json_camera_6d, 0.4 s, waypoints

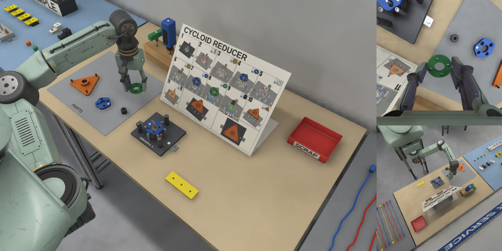R -192 -147 1080, 2 65 76, -98 -13 13, 52. Base. Camera 831, -2 -64 -77
{"arm": {"position": [-0.192, -0.147, 1.080], "rotation": [-0.186, 0.751, -0.633, -0.982, -0.130, 0.134], "gripper": 0.052}, "base": [0.000, 0.000, 0.000]}

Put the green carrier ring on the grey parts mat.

{"arm": {"position": [-0.200, -0.130, 1.130], "rotation": [-0.186, 0.758, -0.625, -0.982, -0.134, 0.130], "gripper": 0.043}, "base": [0.000, 0.000, 0.000]}
